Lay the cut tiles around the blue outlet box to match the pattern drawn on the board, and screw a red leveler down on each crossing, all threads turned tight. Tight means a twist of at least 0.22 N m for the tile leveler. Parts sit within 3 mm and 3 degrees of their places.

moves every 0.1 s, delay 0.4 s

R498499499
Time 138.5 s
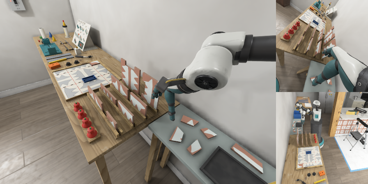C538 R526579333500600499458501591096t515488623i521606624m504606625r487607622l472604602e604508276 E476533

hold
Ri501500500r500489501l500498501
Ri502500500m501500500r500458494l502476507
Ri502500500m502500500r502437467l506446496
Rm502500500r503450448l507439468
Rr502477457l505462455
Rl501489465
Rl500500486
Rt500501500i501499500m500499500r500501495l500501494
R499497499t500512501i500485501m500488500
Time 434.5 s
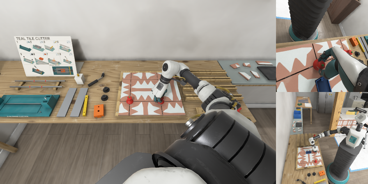C550 R537663374520596517429527435022t506526623i525561625m507565625r490543556l478541551e576597317 E460550

R499499501501507499500
R498499502501507499500t510530489
R499499502502507500500
R499499502502507500500
R499499503501507499500
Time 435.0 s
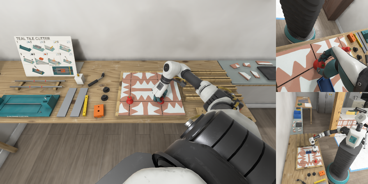C550 R537663373522596515423526442021t517527624i525560625m507565625r490543556l478541551e577596316 E460550

R498499503501508499500
R498499503501508499500
R499498503501508500500
R499498503501507500500
R499499503501507499500
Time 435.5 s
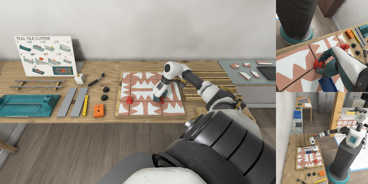C550 R537663373523596513417527450021t515527624i525559625m507565625r490543556l478541551e578596316 E460550

R498499503502508499500
R498499504502508499500t514531488i496487495
R498499504501507500500
R499499504501505499500
hold
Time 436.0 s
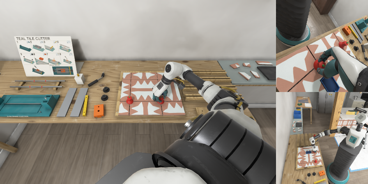C550 R537663373524596510413526459021t514527624i525558625m507565625r490543556l478541551e580595315 E460550

hold
Rt511522493i498491496m498486495
R499499504502501500500t504507499i499497499m499496499
R499499504502500500500t500499500i500501500m500501500
Rt500497500i500504500m501503500
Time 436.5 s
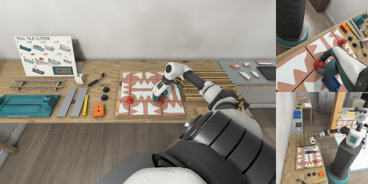C550 R537663373525596508410527466021t513526624i524558625m507566625r490543556l478541551e580594315 E460550

R498499504501499499500t500495500i500507500m500504500r500500501
R498497503501498499500t501489500i500516500m500512500r500498503l500499504
R498492502501494499500t502493500i499518500m499512500r500498506l500499503
R498486500500489500500i498515499m499505500r500499504l501497504
R499479498500483500500t501500500i499504500m499499500l501499504
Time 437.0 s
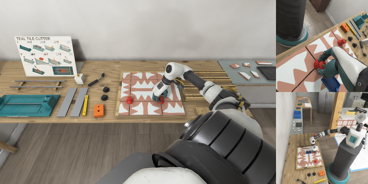C550 R537663374525596509410527465026t513524624i525561625m507569625r490543556l478541551e580594315 E460550

R500473498500479500500i500497500m500496500r500500502l501499504
R500470498500478499500m500498500
R500470498500481500500r500500502l500500502
R500473498500488500500r500500502
R500477499500494500500r500500502
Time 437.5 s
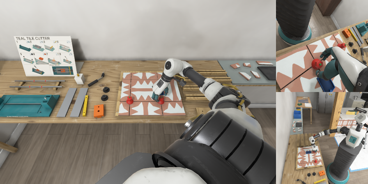C550 R537657374523596514418527450048t515517624i524580625m506578625r490541561l479539557e581593316 E460550

R499486499r500500502
R499493499
hold
hold
hold
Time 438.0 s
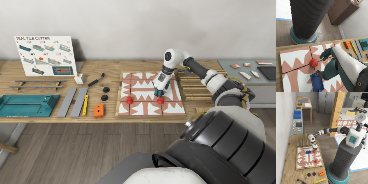C550 R537645374519596519432527432045t515517624i524577625m506577625r490541565l478539559e582587319 E460550

R509504500500497499500t501503500m500498500
R520508501500493498500t501510499i499496500m500495499r500500499l500500499
R533514502500488497500t500504499i499498500m500498499r500499500l501500500
R542516501500484497500t501511498i499494499m500494498r500500498l501501498
R555519499499480496500t500496501i500500501m500501501r500500501l500500501
R563519498498478496500i501501501m500502501l500500501
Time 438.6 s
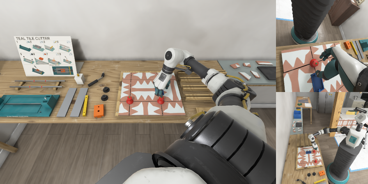C550 R540645374520596520434528430043t515518624i524576625m506576625r490541566l478539559e582586319 E460550

R568517495497476496500
R570513493496475496500
R571507490495474496500
R571503488493474497500
R572497485491473498500
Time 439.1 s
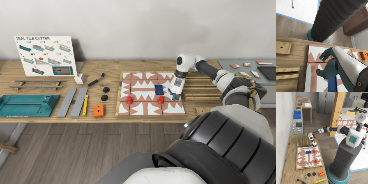C550 R565655375518595524460529413038t515521625i524574626m506574625r490540566l479539560e586582317 E460550

R571493483490474499500
R570487481489474499500
R568482479488475500500
R563477478487476501500
R555477478488478502500
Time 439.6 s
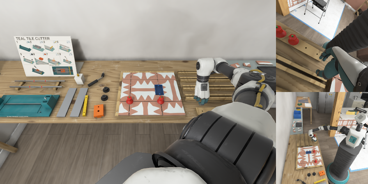C550 R601658370511597520503520402040t515519625i524574626m506574625r490540566l479539560e591574316 E460550

R536485483494484503500
R517496488500491503500
R506502492504496504500
R504504493505497504500
R504504493505497505500e502490500
